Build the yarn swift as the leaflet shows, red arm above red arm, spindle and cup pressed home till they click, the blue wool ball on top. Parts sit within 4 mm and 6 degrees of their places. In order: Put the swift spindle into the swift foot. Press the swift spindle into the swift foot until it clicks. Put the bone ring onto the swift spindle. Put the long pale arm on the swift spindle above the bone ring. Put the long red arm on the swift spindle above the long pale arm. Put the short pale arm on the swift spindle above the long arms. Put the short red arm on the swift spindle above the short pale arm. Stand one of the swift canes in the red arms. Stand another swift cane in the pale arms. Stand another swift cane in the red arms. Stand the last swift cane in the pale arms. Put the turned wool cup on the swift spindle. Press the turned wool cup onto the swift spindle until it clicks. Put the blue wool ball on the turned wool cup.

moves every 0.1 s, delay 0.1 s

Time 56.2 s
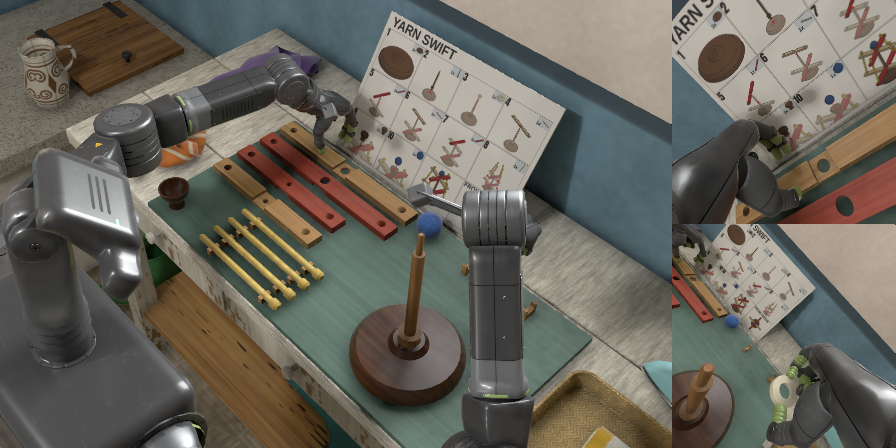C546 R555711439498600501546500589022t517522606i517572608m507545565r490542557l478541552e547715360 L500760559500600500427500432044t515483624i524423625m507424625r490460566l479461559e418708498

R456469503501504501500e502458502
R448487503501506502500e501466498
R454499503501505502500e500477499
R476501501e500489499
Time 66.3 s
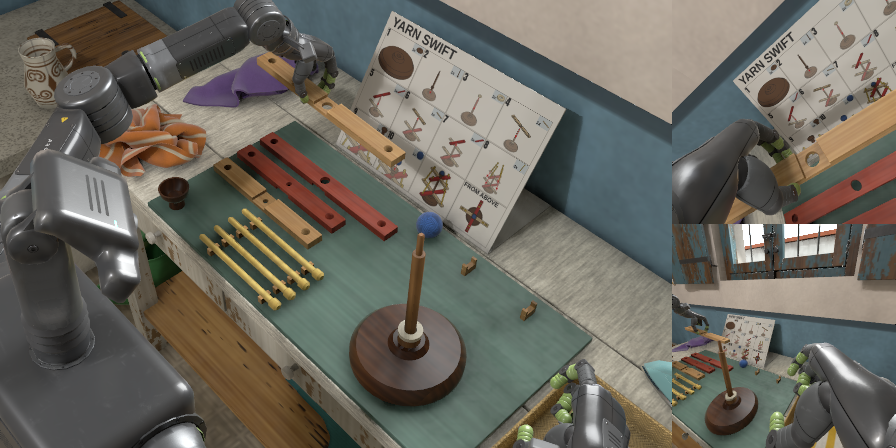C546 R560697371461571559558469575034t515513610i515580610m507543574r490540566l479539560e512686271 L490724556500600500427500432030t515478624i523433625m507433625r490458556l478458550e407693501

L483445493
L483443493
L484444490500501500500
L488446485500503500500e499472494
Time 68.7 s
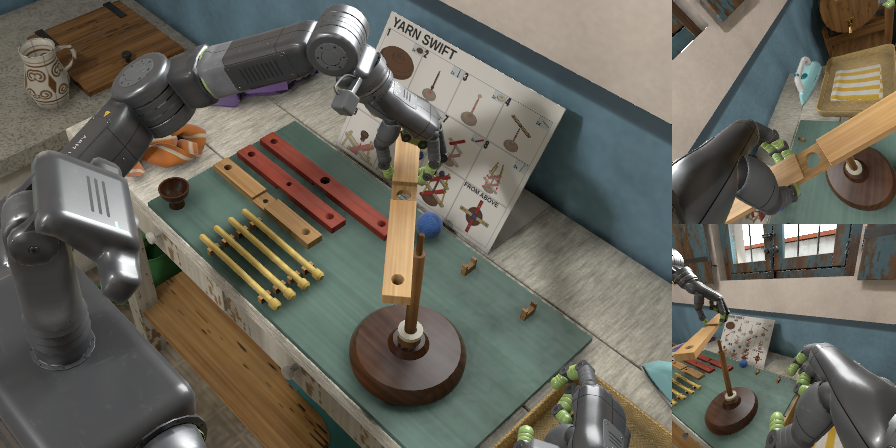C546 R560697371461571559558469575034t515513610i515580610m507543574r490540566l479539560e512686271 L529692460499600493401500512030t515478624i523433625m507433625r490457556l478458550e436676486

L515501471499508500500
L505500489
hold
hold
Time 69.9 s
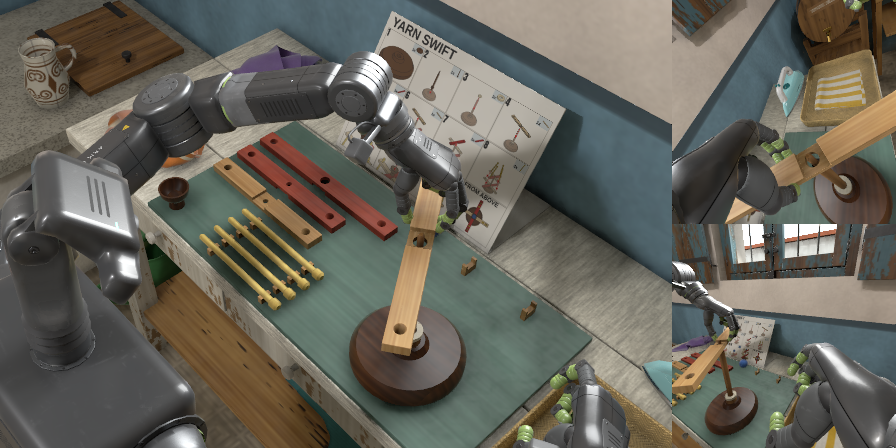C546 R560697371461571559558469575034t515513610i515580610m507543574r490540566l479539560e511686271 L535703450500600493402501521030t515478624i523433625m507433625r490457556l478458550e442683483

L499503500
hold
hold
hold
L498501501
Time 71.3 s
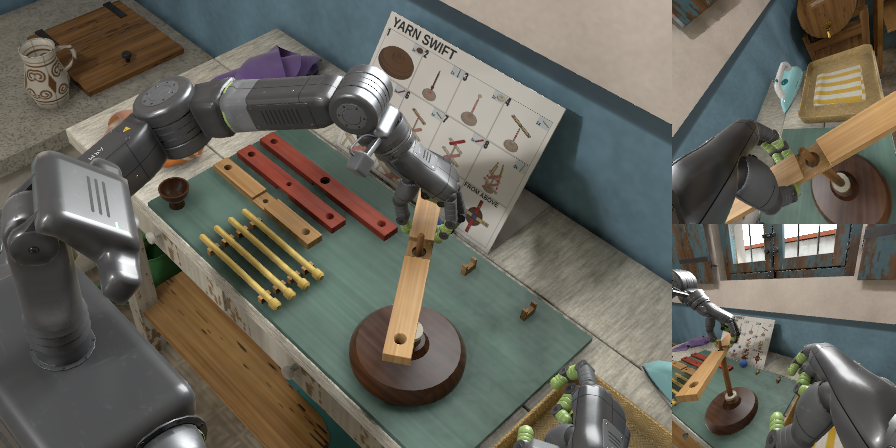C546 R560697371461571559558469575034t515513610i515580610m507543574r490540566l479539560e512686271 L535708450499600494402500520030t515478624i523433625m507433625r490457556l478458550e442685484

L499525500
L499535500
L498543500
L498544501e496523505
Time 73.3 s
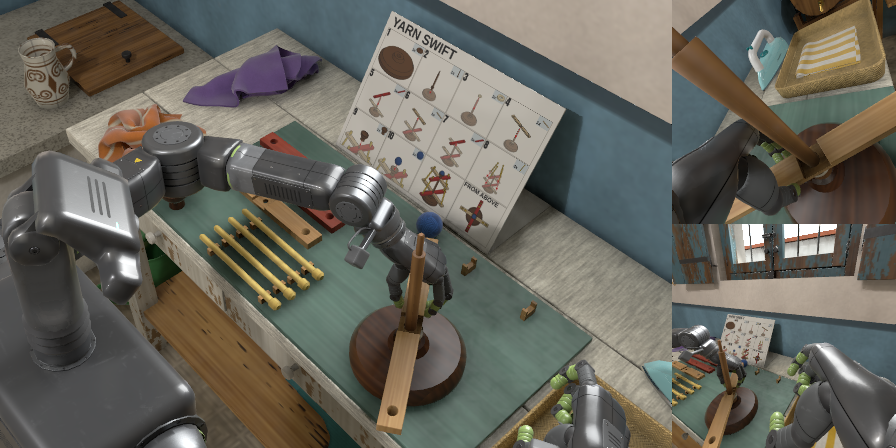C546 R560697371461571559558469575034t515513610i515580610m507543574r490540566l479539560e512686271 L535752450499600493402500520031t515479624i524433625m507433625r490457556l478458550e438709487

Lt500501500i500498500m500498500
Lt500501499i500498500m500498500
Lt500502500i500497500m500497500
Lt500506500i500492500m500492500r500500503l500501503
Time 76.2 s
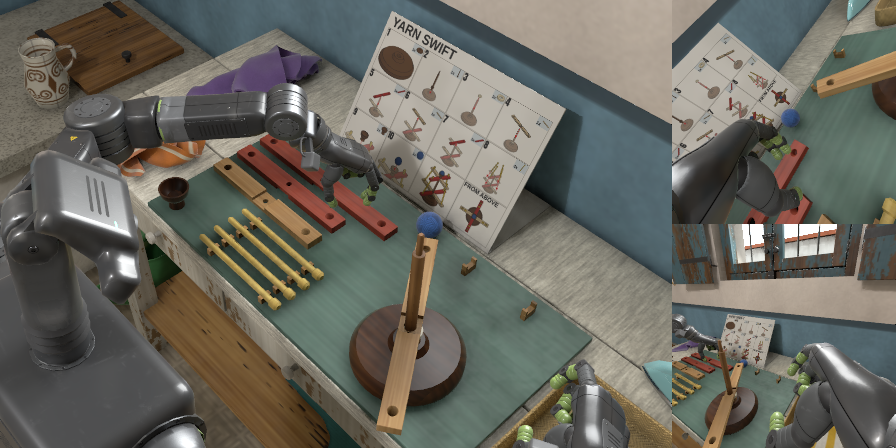C546 R560697371461571559558469575034t515513610i515580610m507543574r490540566l479539560e512686271 L507749509500600496403499474045t515483624i524424626m506424625r490460566l479461560e406706501

L478512548501483500500e487502502
L478512549502483501500
L478511549502483501500
L478512549502483500500
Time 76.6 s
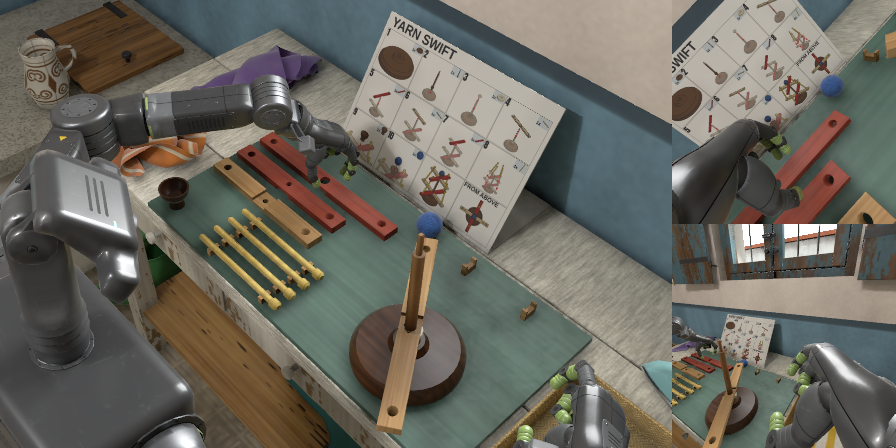C546 R560697371461571559558469575034t515513610i515580610m507543574r490540566l479539560e512686271 L498754529500600498413499452045t515483624i524424626m506424625r490460566l479461560e400707502

L478512549502483500500
L479511546501484500500
L486507530501490500500
hold
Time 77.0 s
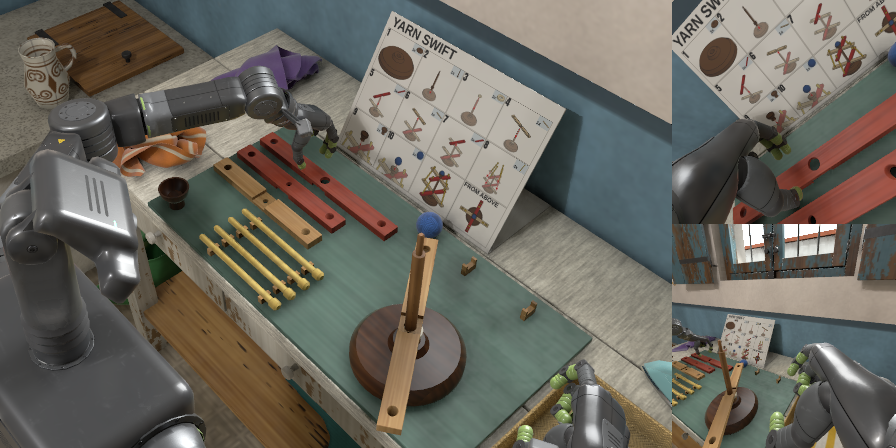C546 R560697371461571559558469575034t515513610i515580610m507543574r490540566l479539560e512686271 L490759548500600499426500433045t515483624i524424626m506424625r490460566l479461560e399709502

hold
hold
L499499500
L499501500
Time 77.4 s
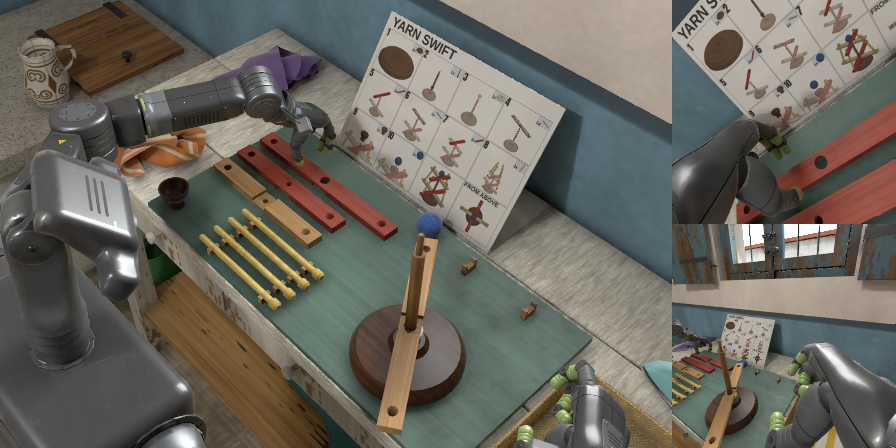C546 R560697371461571559558469575034t515513610i515580610m507543574r490540566l479539560e512686271 L489760549500600500426500432045t515483624i524424626m506424625r490460566l479461560e399709501

L499508500
L500516500e501504499
L500518500e502504499
L500513500
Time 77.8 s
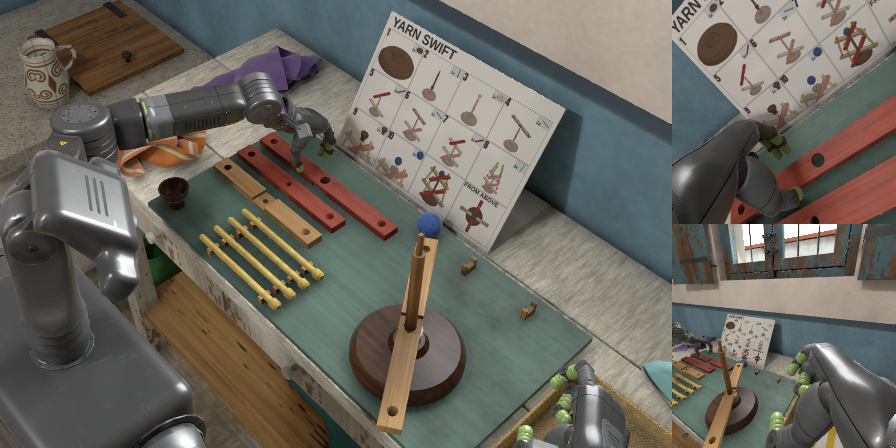C546 R560697371461571559558469575034t515513610i515580610m507543574r490540566l479539560e512686271 L489764549500600500426500432045t515483624i524424626m506424625r490460566l479461560e399710501

L499510500
L499510500
L499509500
L499509500
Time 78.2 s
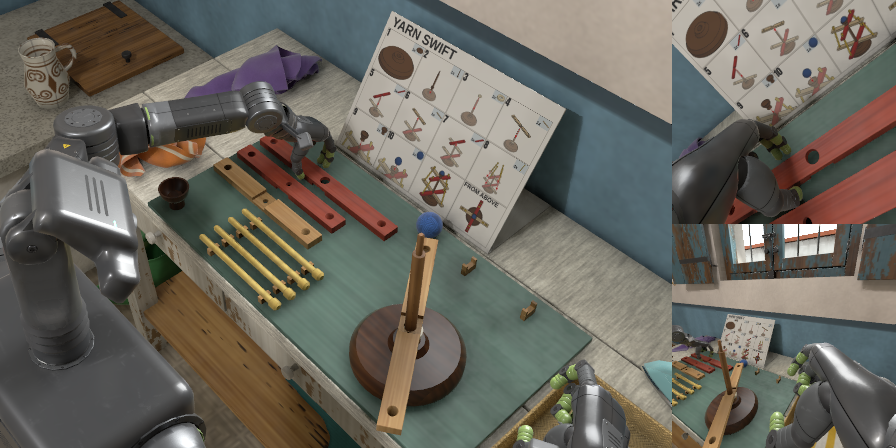C546 R560697371461571559558469575034t515513610i515580610m507543574r490540566l479539560e512685271 L489769549500600500426500432045t515483624i524424626m506424625r490460566l479461560e400712501

L499505500500499500500
hold
L499499500
Lt500497500i500503500m500503500
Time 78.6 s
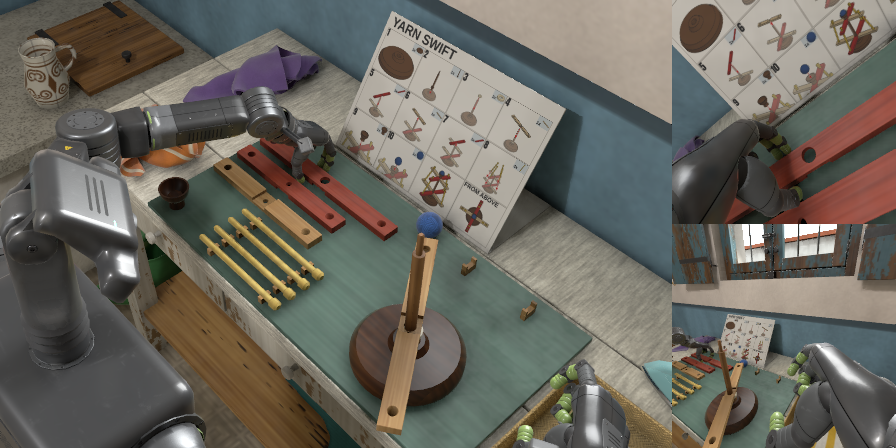C546 R560697371461571559558469575034t515513610i515580610m507543574r490540566l479539560e512685271 L490771549500600500427500432045t515483624i524424626m506424625r490460566l479461560e400713501

Lt500495500i500505500m500505500
Li500505500
Lt500495500i500506500m500505500
Lt500496500i500506500m500505500
Lt500499500i500501500m500505500
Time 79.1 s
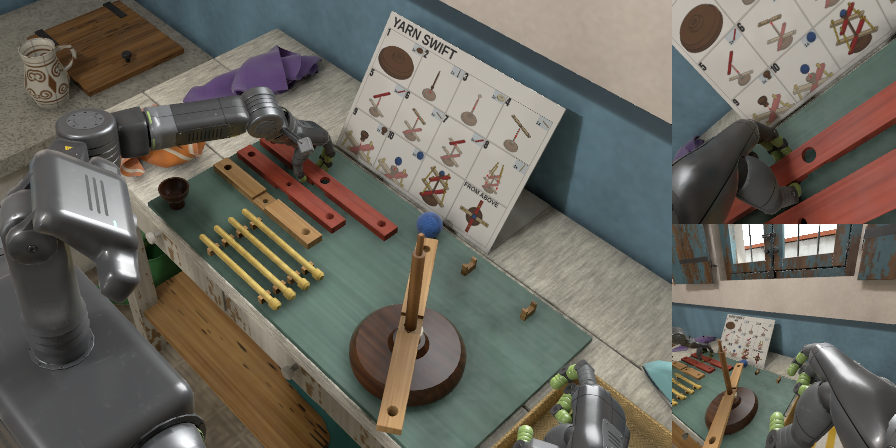C546 R560697371461571559558469575034t515513610i515580610m507543574r490540566l479539560e512685271 L489771549500600500427500432035t515479625i524429626m506429625r490460566l479461560e400713501

Lt500490498i499505499m500503499r500500499l500500499
Lt501479494i499509497m499507497r500500497l500500497
Lt502470490i498514496m499512495l501500497
Lr500500497
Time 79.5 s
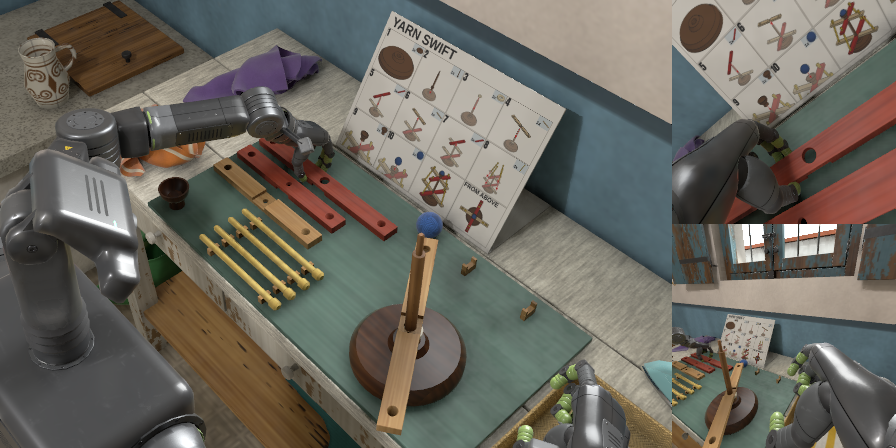C546 R560697371461571559558469575034t515513610i515580610m507543574r490540566l479539560e512685271 L489771549500600500427500432031t515477624i524431625m506430625r490460564l479461558e400713501

Lt503472491i498516496m500514495r500500497l501499497
hold
Lr500500497
Lr500500497l500500498
L499492500
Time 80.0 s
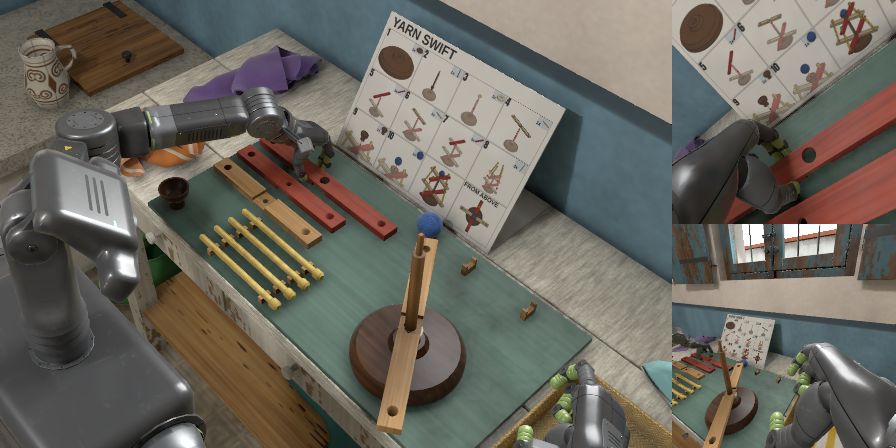C546 R560697371461571559558469575034t515513610i515580610m507543574r490540566l479539560e512685271 L489771549500600500427500432030t515476624i524431626m507431625r491460560l479460555e400713501

L499480500r499499497l500500498
L500467499
L501461496
L503459489500499500500r500499499l500499499
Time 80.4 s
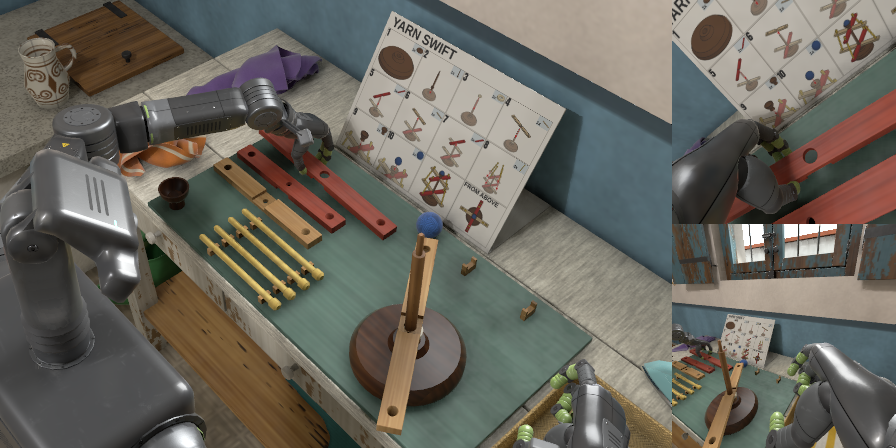C546 R560697372461571559558469575034t515513610i515580610m507543574r490540566l479539560e512685271 L489765549500600500427500432030t515476624i524431626m507431625r490459557l479460552e399711501

L505456481499497499500e497480502
L507454473499495499500e499478502
L508454467499494499500r500499499l500499499
L509455464500494500500
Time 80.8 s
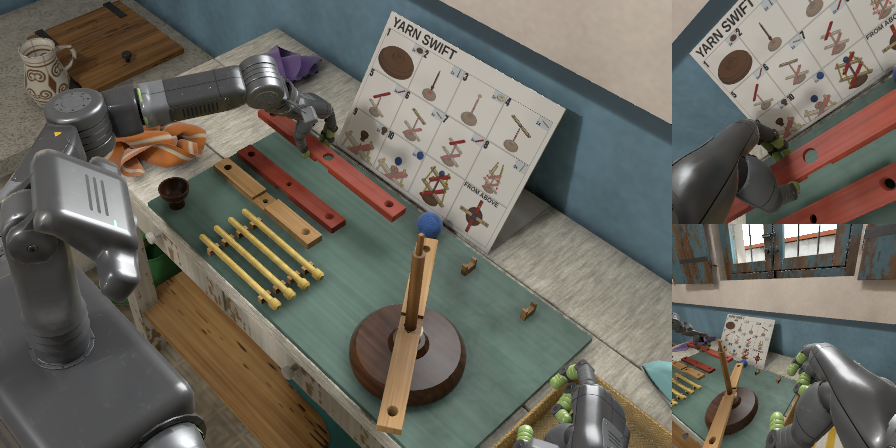C546 R560697371461571559558469575034t515513610i515580610m507543574r490540566l479539560e512686271 L492748543501600500430500429030t515476624i524431626m507431625r490458557l478459551e398703502

L510455464499495500500
L510455465499495500500
L510455464499494499500
L510456465499494499500e516475495
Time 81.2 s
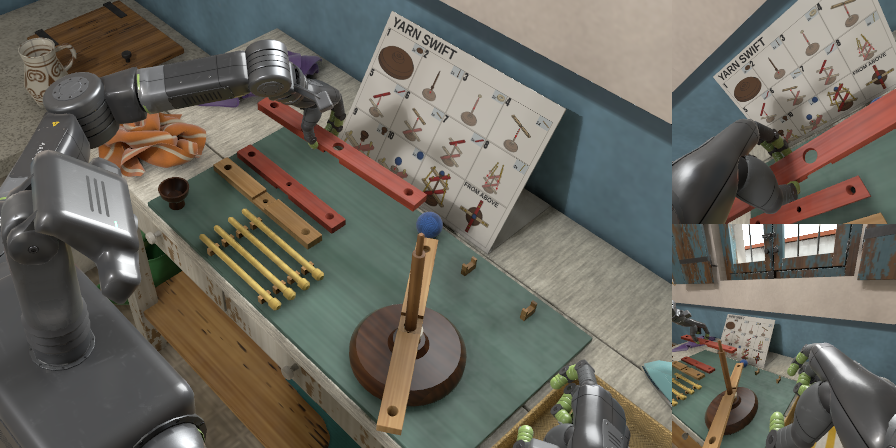C546 R560697371461571559558469575034t515513610i515580610m507543574r490540566l479539560e512686271 L496730528501600499435500424030t515476624i524431626m507431625r490458556l478458551e402696502

L510455464499494499500
L510455464499494500500
L509457464499495500500
L510457464500494499500
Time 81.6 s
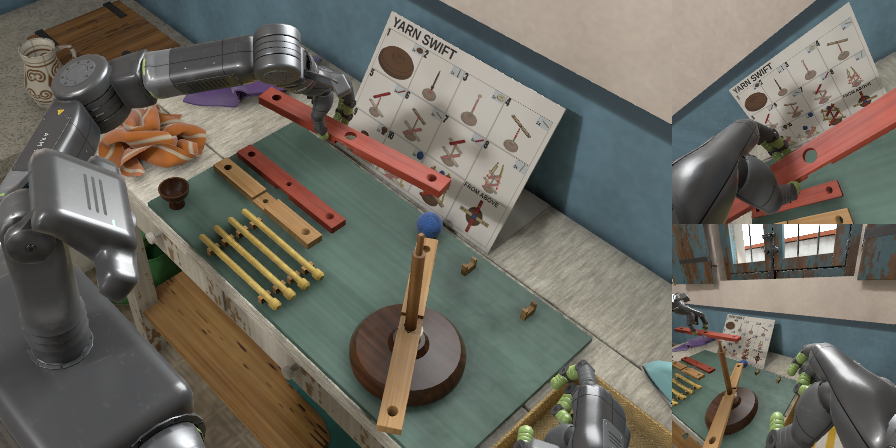C546 R560697371461571559558469575034t515513610i515580610m507543574r490540566l479539560e512685271 L501712514502600499442501418030t515476624i524431626m507431625r490458556l478458551e409686499

L510459462500494499500
L511465457499493499500e525475484
L513473453499492499500e528476481
L514481449499492499500e529478479
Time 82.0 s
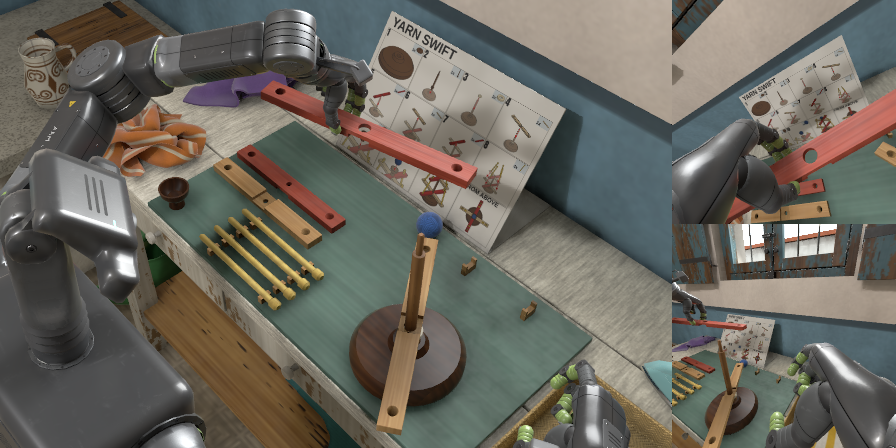C546 R560697371461571559558469575034t515513610i515580610m507543574r490540566l479539560e512685271 L506697498504600499450501414030t515476624i524431626m507431625r490458556l478458551e419676494

L515489447499492499500e526474476
L515496446499491499500e524467471
L515499446499491499500e523466467
L514500446499491499500e524468463
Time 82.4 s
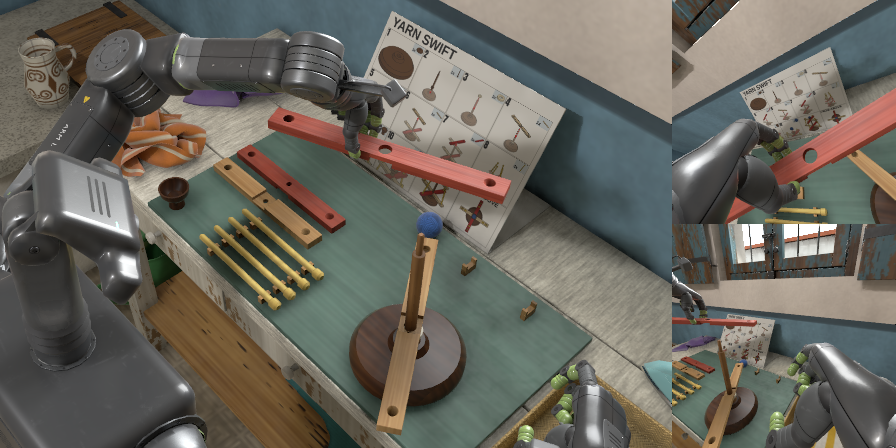C546 R560697371461571559558469575034t515513610i515580610m507543574r490540566l479539560e511686271 L512692476505600499461501408030t515476624i524431626m507431625r490458556l478458551e430666485

L514501447499491499500e526475461
L515501446499491499500e527478457
L515501446499491499500e528483454
L512500457499493499500e522489462
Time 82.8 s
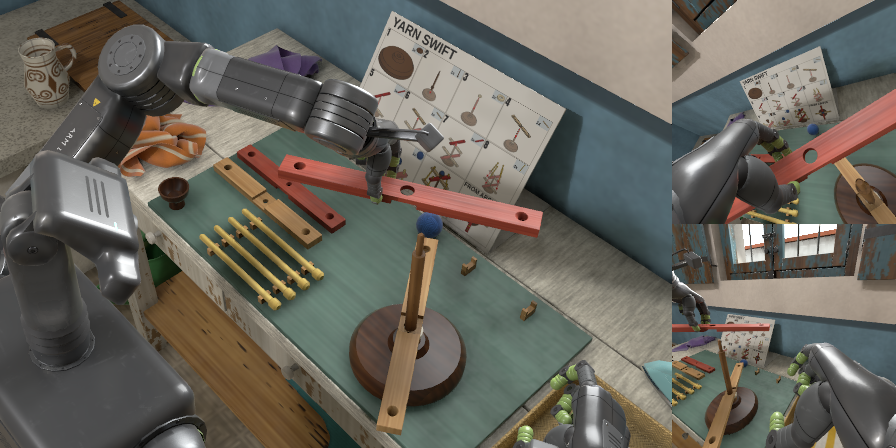C546 R560697371461571559558469575034t515513610i515580610m507543574r490540566l479539560e512685271 L519693454506600498473500404030t515476624i524431626m507431625r490458556l478458551e440655469

L505499478
L500498496500499499500
hold
hold
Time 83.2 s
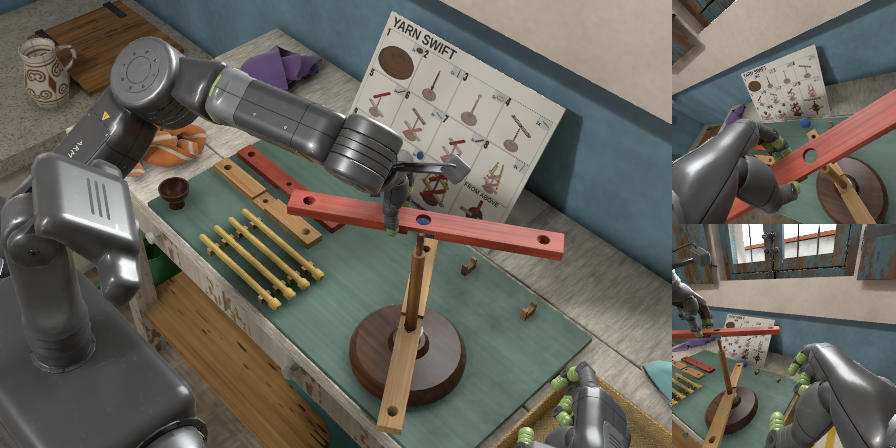C546 R560697371461571559558469575034t515513610i515580610m507543574r490540566l479539560e512685271 L523693443507600499479500402030t515476624i524431626m507431625r490458556l478458551e445652460

hold
hold
L500499499
hold
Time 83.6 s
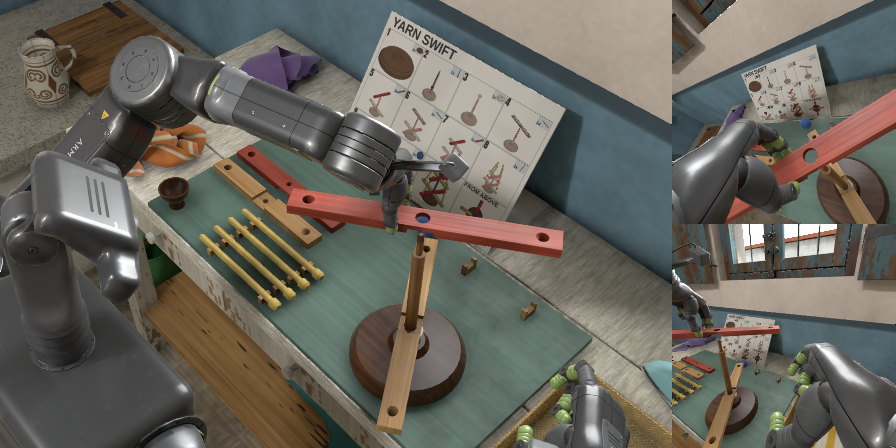C546 R560697371461571559558469575034t515513610i515580610m507543574r490540566l479539560e511685271 L523693443507600499479500402030t515476624i524431626m507431625r490458556l478458551e445652460

hold
hold
L498508501
L498518500
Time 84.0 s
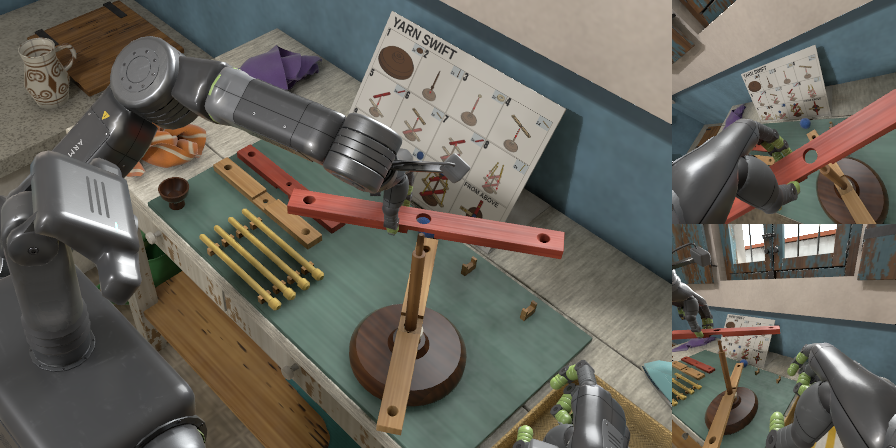C546 R560697371461571559558469575034t515513610i515580610m507543574r490540566l479539560e511685271 L523693443508600499479500402030t515476624i524431626m507431625r490458556l478458551e446652460

L499523501
L499523501
L499523501
L499521500
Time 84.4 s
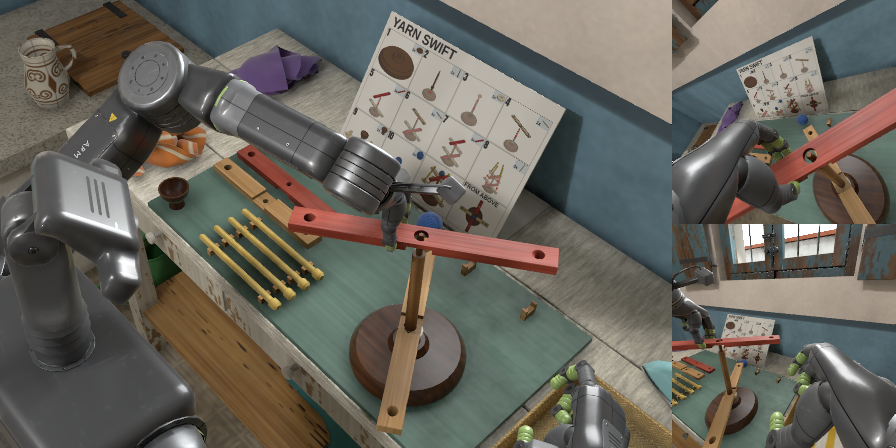C546 R560697371461571559558469575034t515513610i515580610m507543574r490540566l479539560e512685271 L523703443507600499479500402030t515476624i524431626m507431625r490458556l478458551e447655462

L499513500
hold
hold
hold
hold
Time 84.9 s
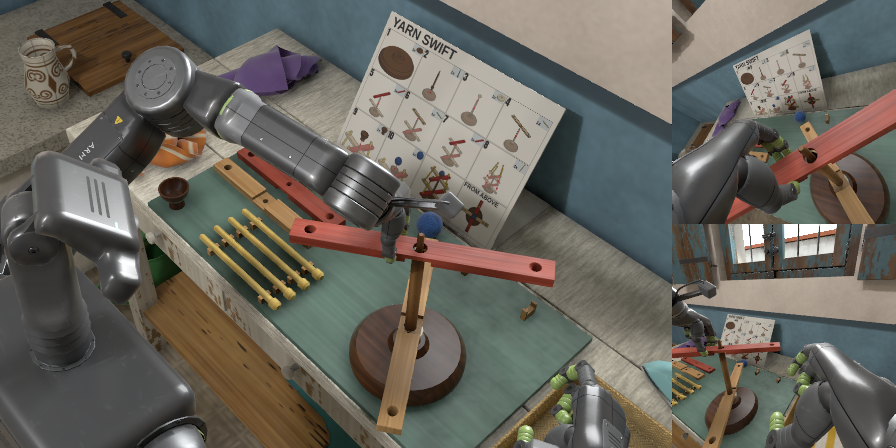C546 R560697371461571559558469575034t515513610i515580610m507543574r490540566l479539560e512685271 L523708443508600499479500402030t515476624i524431626m507431625r490458556l478458551e448658463

L498499501
L498499502
L498498502
L498498501
hold
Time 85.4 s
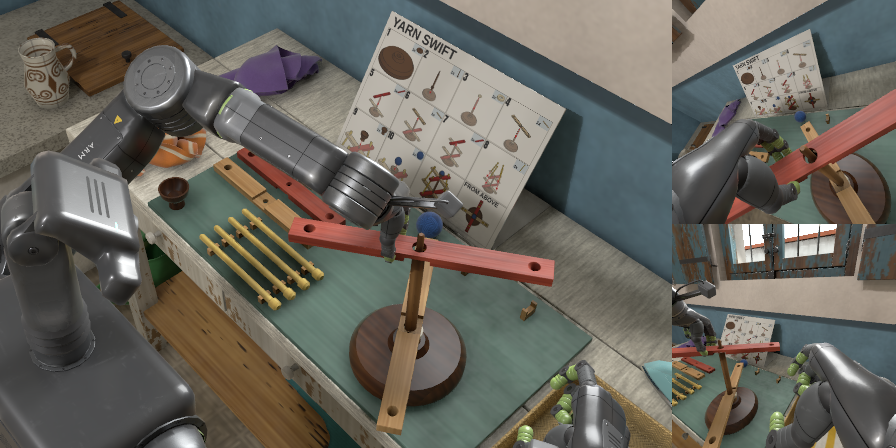C546 R560697371461571559558469575034t515513610i515580610m507543574r490540566l479539560e512685271 L523708443507600499479500402030t515476624i524431626m507431625r490458556l478458551e448658464

hold
hold
L499502500501500500500
L500504500
L500505500
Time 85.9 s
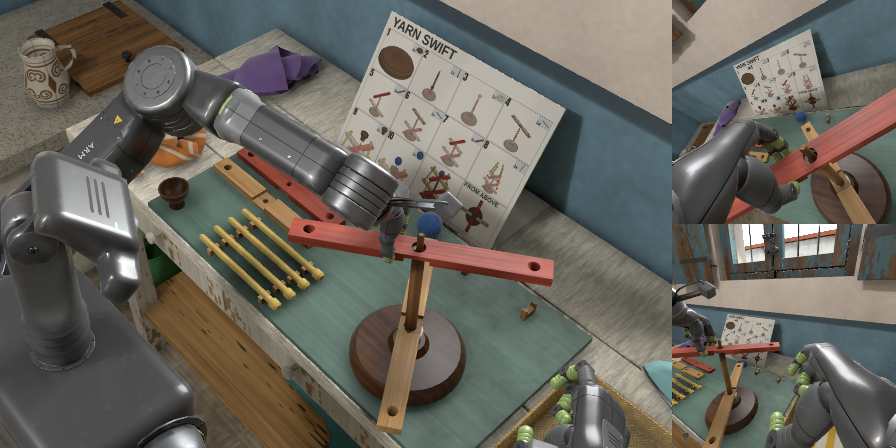C546 R560697371461571559558469575034t515513610i515580610m507543574r490540566l479539560e512685271 L522708443507600499479501402030t515476624i524431626m507431625r490458556l478458551e448658464

L499504500
hold
hold
hold
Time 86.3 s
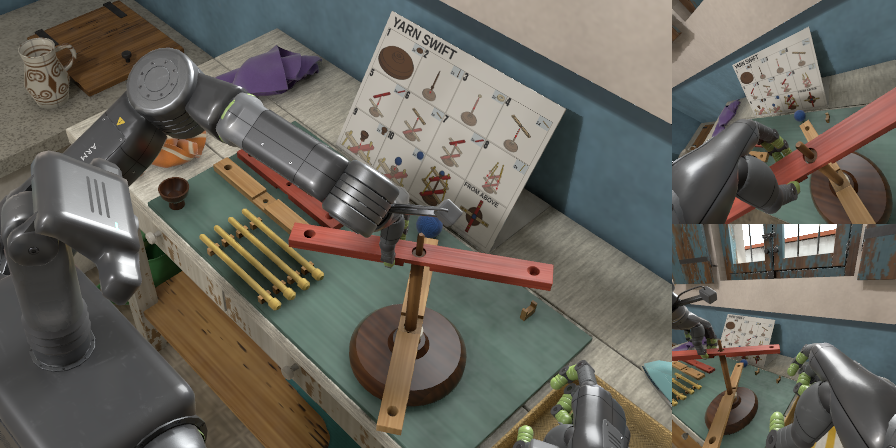C546 R560697371461571559558469575034t515513610i515580610m507543574r490540566l479539560e512685271 L523710443507600500479501402030t515476624i524431626m507431625r490458556l478458551e448659464

L499506501
L499516501501500500500e507515504
L499531501
L499541500e512531508
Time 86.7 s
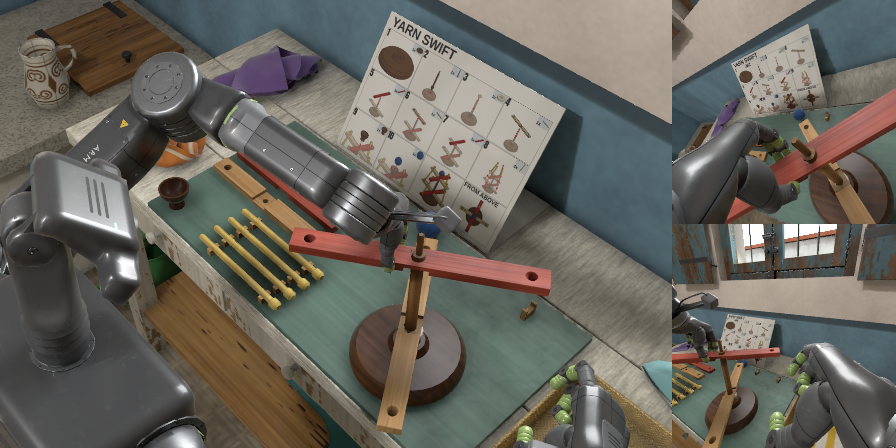C546 R560697371461571559558469575034t515513610i515580610m507543574r490540566l479539560e512685271 L523714443507600500479502402030t515476624i524431626m507431625r490458556l478458551e449661465

L499546500e512536509
Re500500500 L499547501e511540509
L499546501e510541507
L499545500e509542505
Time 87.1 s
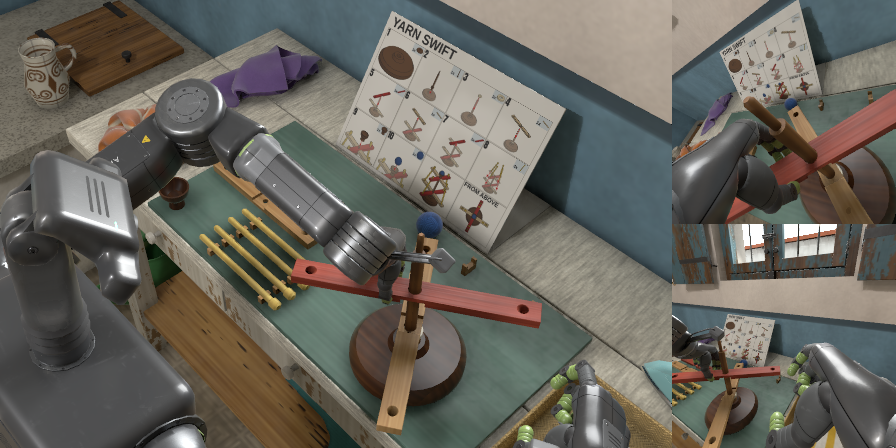C546 R560697371461571559558469575034t515513610i515580610m507543574r490540566l479539560e511685271 L523734443507600500479502402030t515476624i524431626m507431625r490458556l478458551e453675469

L499537500e506537504
L498528500
L498517500t504472491r499499500
L499511499e502513499
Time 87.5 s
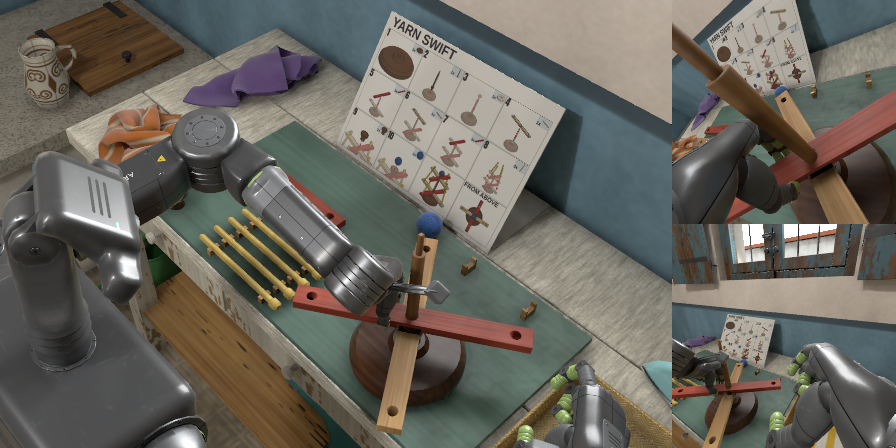C546 R560697371461571559558469575034t515513610i515580610m507543574r490540566l479539560e511686271 L523748443507600500479502402030t515476624i524431626m507431625r490458556l478458551e456690471

L499508500e502517500
L499507500e501515500
hold
L499500500
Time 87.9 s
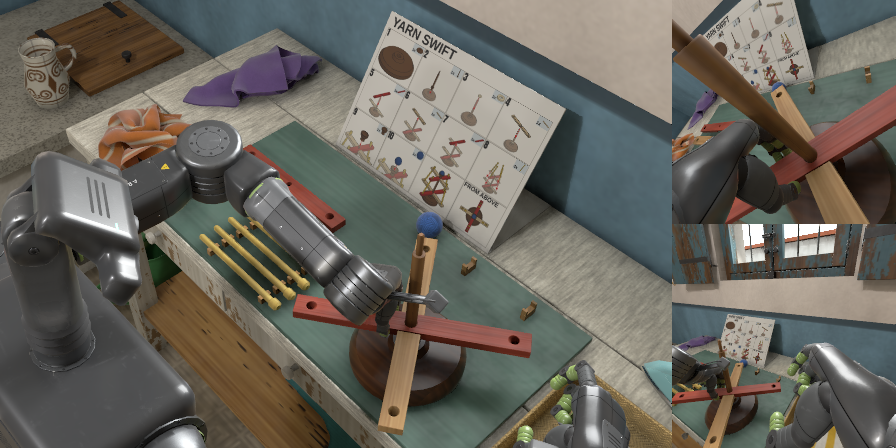C546 R560697371461571559558469575034t515513610i515580610m507543574r490540566l479539560e511686271 L523752443507600500479502402030t516476624i524431626m507431625r489457556l478458551e456695471

hold
hold
hold
Lt501485497i499508498m499507498
Lt499500500i500501500m500501500
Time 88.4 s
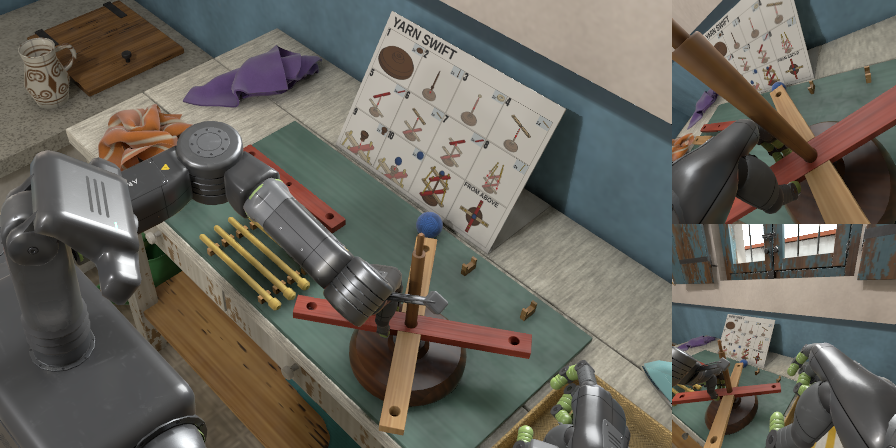C546 R560697371461571559558469575034t515513610i515580610m507543574r490540566l479539560e511685271 L523752443507600500479502402030t516476624i524431626m507431625r489457556l478458551e456696471

Lt500501500i500499500m500499500
Lt500501500i500498500m500498500
Lt500501500i500498500m500498500
Lt500502500i500497500m500497500
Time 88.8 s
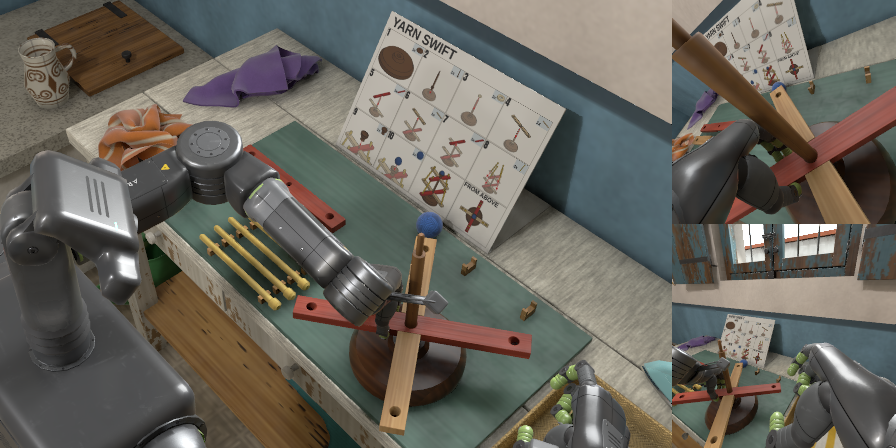C546 R560697371461571559558469575034t515513610i515580610m507543574r490540566l479539560e511685271 L523752443507600500479502402035t516479625i524429626m506429625r489457556l478458551e456696471

Lt500506500i500493500m500493500r500502504l500501503
Lt500505500m500495500r500501503
Lt499503500i500496500r500502507l501502506
Lm500499500l501501504
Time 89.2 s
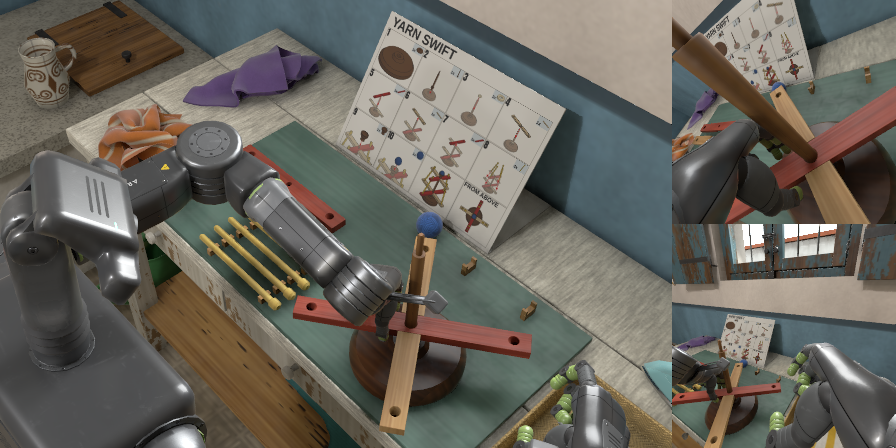C546 R560697371461571559558469575034t515513610i515580610m507543574r490540566l479539560e511685271 L523752443507600500479502402046t516484625i524422626m506423625r490458559l478459553e456696471

Lr500500504l500500503
Lr500500502l500500502
Lr500500502l501501502
Ll501501502
Lr500500502
L498497501
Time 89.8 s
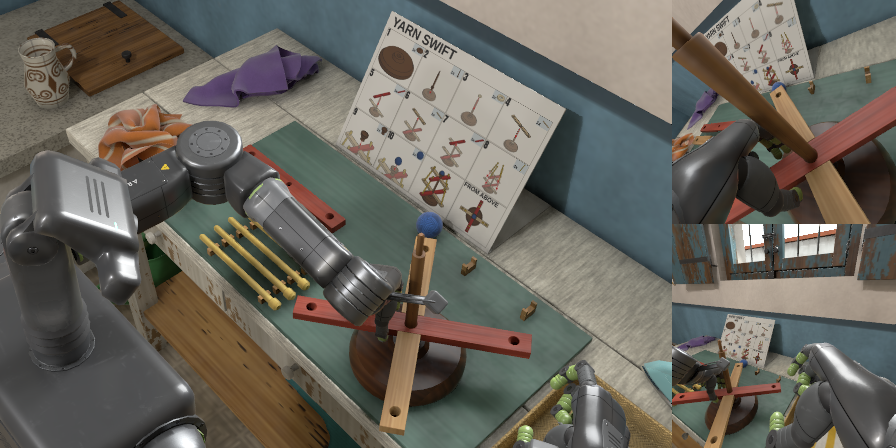C546 R560697371461571559558469575034t515513610i515580610m507543574r490540566l479539560e511685271 L523752443507600500479502402047t515484625i524422626m506423625r490459565l479461559e456696471

L494486502e498489502
L488474505e493476506
L478472514e483466514
L467478525e472466523
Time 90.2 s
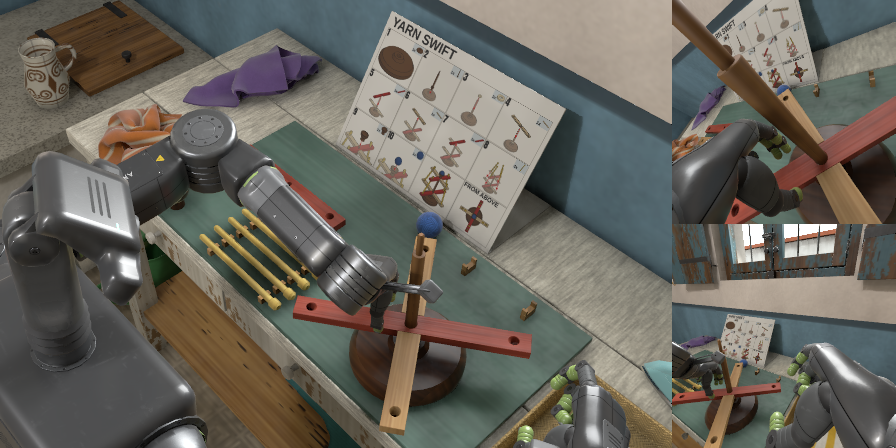C546 R560697371461571559558469575034t515513610i515580610m507543574r490540566l479539560e512686271 L520745444507600500479502402047t515484625i524422626m506423625r490459566l479461559e454691473

L460486534e463475530
L460491538500502501500t500499500i500502500m500501500
L464495543500505501500
L467501547500507501500
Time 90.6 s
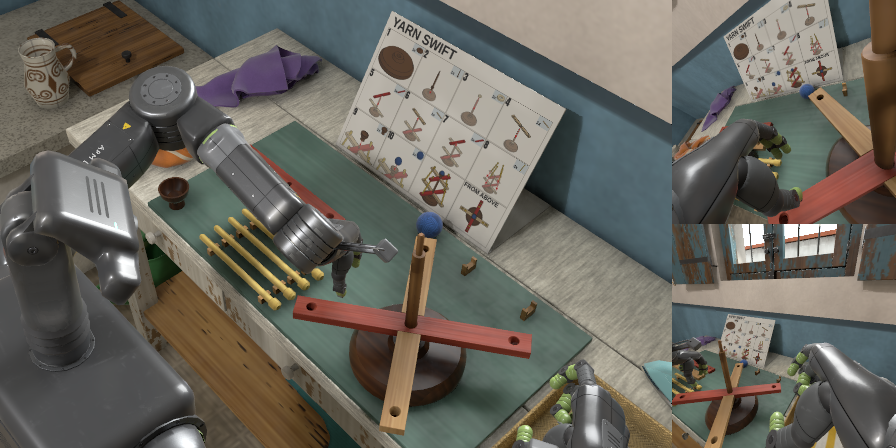C546 R560697371461571559558469575034t515513610i515580610m507543574r490540566l479539560e511685271 L505740458507600500477502403046t515484625i524423626m506423625r490459566l479461559e440681484

L471504549500509501500
L472506550500511502500e445505525
L473506549500511502500e445505520
L473506550501511501500e443506516
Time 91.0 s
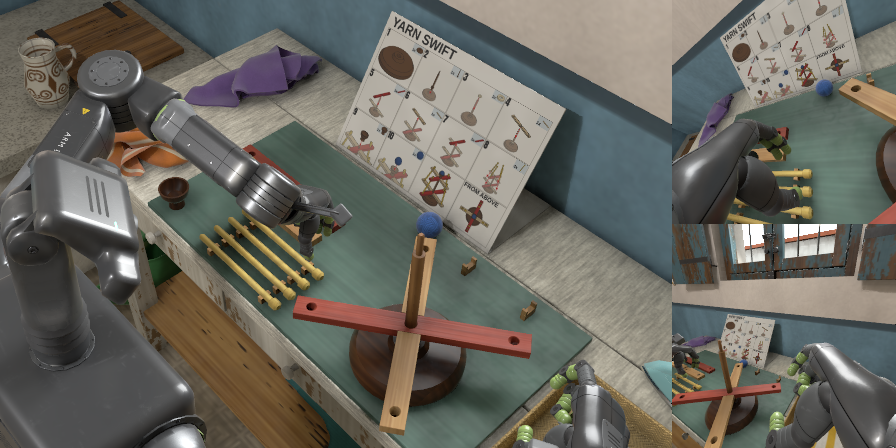C546 R560697371461571559558469575034t515513610i515580610m507543574r490540566l479539560e511686271 L493742477505600499464501407045t515483625i524424626m506424625r490459566l479461559e418683496

L473507550501511501500e444509512
L473509550501511501500e445509508
L473511549500511501500e449512504
L474512549500510501500e453511501
